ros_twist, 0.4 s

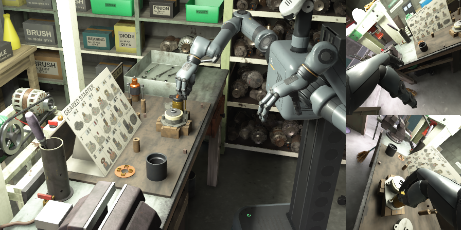R 478 -150 965, 4 3 -100, 74 67 5, 5, tips 17 36 123, 24 58 124, 6 57 124, -13 42 57. L 249 422 1176, 0 1 -100, -100 0 0, 96, tips 17 13 122, 29 -106 123, 6 -107 125, -18 -107 121. Base. Camera 676 1584 1848, -7 -87 -49, -100 8 -1

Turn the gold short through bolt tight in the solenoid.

right_twist: {linear: {x: -0.002, y: -0.001, z: 0.000}, angular: {x: 0.00, y: 0.00, z: 0.00}}
right_gripper: {position: 0.010}
right_thumb: {thumb_x: -0.005, thumb_y: -0.032, thumb_z: 0.009}
right_index: {index_x: 0.002, index_y: 0.021, index_z: 0.004}
right_middle: {middle_x: 0.000, middle_y: 0.021, middle_z: 0.007}
right_ring: {ring_x: 0.000, ring_y: -0.002, ring_z: 0.003}
left_twist: {linear: {x: 0.000, y: 0.000, z: 0.000}, angular: {x: 0.00, y: 0.00, z: 0.00}}
left_gripper: {position: 0.096}
left_thumb: {thumb_x: 0.000, thumb_y: 0.000, thumb_z: 0.000}
left_index: {index_x: 0.000, index_y: 0.000, index_z: 0.000}
left_middle: {middle_x: 0.000, middle_y: 0.000, middle_z: 0.000}
left_ring: {ring_x: 0.000, ring_y: 0.000, ring_z: 0.000}
cmd_vel: {linear: {x: 0.000, y: 0.000}, angular: {z: 0.000}}
